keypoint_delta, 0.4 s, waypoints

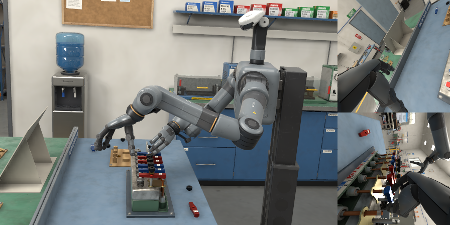R -46 566 1643, -74 66 -13, -2 -22 -98, 14, tips 16 25 124, 25 67 125, 6 44 68, -13 41 60. L -154 450 1316, -7 99 -15, 92 1 -38, 96, tips 17 13 122, 29 -106 123, 6 -107 125, -18 -107 121. Base. Camera 719, 1 23 97, 100 -5 0

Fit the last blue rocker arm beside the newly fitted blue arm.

R501496500499499496500501505t500501500i500501500m500500506r500499506 B500500500
